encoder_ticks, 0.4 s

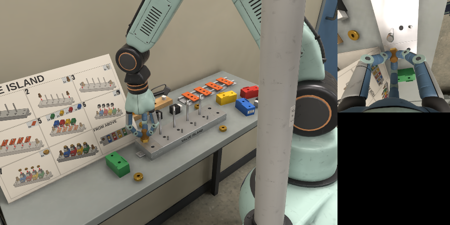R joints -26 22 118 -10 36 -105, 366 178 68, -1 -5 -100, -77 64 -3, 14, tips 0 -14 147, 13 6 147, -14 9 147. Torso joints 280. Base. Camera -241 555 586, 66 -52 -54, -63 -77 -3
1747,2297,3388,1934,2453,848,14,0,-14,147,13,6,147,-14,9,147,280,0,0,2048

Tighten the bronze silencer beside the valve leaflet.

1748,2297,3388,1934,2456,1397,0,0,-4,141,-2,0,139,-1,-1,139,280,0,0,2048
